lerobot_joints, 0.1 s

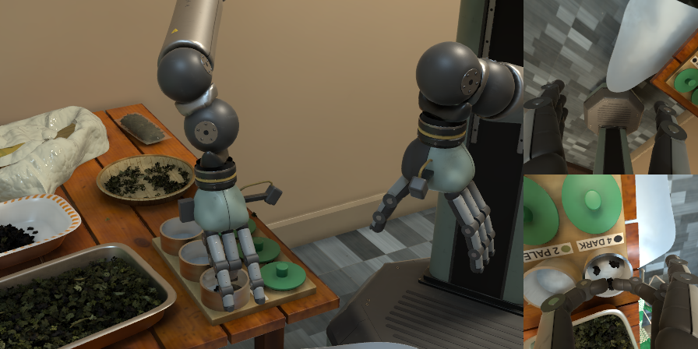R joints 51 35 -69 73 -67 -24 59, 568 -216 53, 9 13 -99, 57 81 16, 5, tips 0 -13 129, 23 84 143, 0 10 130, -23 82 143. L joints 11 -4 -24 104 2 -115 113, 474 58 163, 0 0 -100, 0 -100 0, 126, tips 0 76 145, 23 -74 147, 0 -74 147, -23 -74 147. Torso joints 639. Base. Camera 1357 343 724, -75 -47 -46, -53 85 0
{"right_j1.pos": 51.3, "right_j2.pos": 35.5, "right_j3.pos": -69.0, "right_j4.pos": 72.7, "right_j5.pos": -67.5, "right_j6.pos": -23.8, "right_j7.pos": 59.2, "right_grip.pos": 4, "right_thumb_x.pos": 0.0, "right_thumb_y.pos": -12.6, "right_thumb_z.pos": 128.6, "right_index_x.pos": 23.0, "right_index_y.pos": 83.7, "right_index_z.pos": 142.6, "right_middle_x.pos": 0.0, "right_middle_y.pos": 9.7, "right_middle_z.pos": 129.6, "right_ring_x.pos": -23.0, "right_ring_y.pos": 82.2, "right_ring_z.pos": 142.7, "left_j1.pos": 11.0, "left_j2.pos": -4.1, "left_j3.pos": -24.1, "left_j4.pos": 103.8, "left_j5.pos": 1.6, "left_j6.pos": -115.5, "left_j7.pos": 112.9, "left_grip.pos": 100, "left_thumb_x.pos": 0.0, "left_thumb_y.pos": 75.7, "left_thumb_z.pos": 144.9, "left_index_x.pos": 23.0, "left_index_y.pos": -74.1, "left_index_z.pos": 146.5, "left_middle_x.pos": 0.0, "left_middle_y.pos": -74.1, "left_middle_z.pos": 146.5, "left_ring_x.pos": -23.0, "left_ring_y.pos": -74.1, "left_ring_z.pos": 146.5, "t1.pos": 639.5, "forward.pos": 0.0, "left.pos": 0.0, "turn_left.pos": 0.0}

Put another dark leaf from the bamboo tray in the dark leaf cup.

{"right_j1.pos": 51.3, "right_j2.pos": 35.5, "right_j3.pos": -69.0, "right_j4.pos": 72.7, "right_j5.pos": -67.5, "right_j6.pos": -23.8, "right_j7.pos": 59.2, "right_grip.pos": 1, "right_thumb_x.pos": 0.0, "right_thumb_y.pos": -11.6, "right_thumb_z.pos": 128.6, "right_index_x.pos": 23.0, "right_index_y.pos": 83.3, "right_index_z.pos": 143.0, "right_middle_x.pos": 0.0, "right_middle_y.pos": 8.7, "right_middle_z.pos": 129.6, "right_ring_x.pos": -23.0, "right_ring_y.pos": 82.3, "right_ring_z.pos": 142.6, "left_j1.pos": 11.0, "left_j2.pos": -4.1, "left_j3.pos": -24.1, "left_j4.pos": 103.8, "left_j5.pos": 1.6, "left_j6.pos": -115.5, "left_j7.pos": 112.9, "left_grip.pos": 100, "left_thumb_x.pos": 0.0, "left_thumb_y.pos": 75.8, "left_thumb_z.pos": 144.9, "left_index_x.pos": 23.0, "left_index_y.pos": -74.1, "left_index_z.pos": 146.5, "left_middle_x.pos": 0.0, "left_middle_y.pos": -74.1, "left_middle_z.pos": 146.5, "left_ring_x.pos": -23.0, "left_ring_y.pos": -74.1, "left_ring_z.pos": 146.5, "t1.pos": 639.5, "forward.pos": 0.1, "left.pos": 0.0, "turn_left.pos": 0.0}
